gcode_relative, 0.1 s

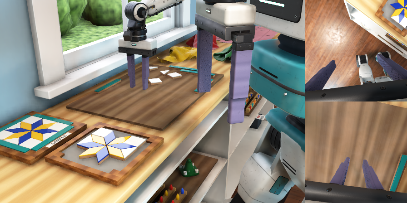R 366 -457 57, 1 0 -100, 77 -64 0, 40. L 340 180 252, 0 0 -100, 0 -100 0, 128. Base. Camera 571 701 485, -20 -90 -39, -97 22 -2

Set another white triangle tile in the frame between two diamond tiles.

T1 G91 G1 X-13.2 Y-20.5 Z0.0
